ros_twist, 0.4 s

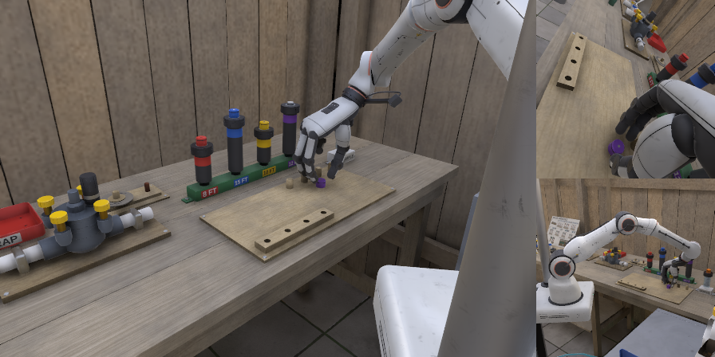R 648 261 825, -2 3 -100, -45 89 3, 32, tips 21 39 176, 33 93 178, 9 93 178, -14 58 94, -30 56 85. Base. Camera -270 280 1218, 90 12 -41, 13 -99 1

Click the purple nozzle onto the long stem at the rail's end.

twist: {linear: {x: -0.001, y: 0.001, z: -0.029}, angular: {x: -0.01, y: -0.02, z: 0.00}}
gripper: {position: 0.022}
thumb: {thumb_x: 0.001, thumb_y: 0.011, thumb_z: 0.000}
index: {index_x: 0.000, index_y: -0.015, index_z: 0.000}
middle: {middle_x: 0.000, middle_y: -0.015, middle_z: 0.000}
ring: {ring_x: 0.000, ring_y: 0.000, ring_z: 0.000}
little: {little_x: 0.000, little_y: 0.000, little_z: 0.000}
cmd_vel: {linear: {x: 0.000, y: 0.000}, angular: {z: 0.000}}
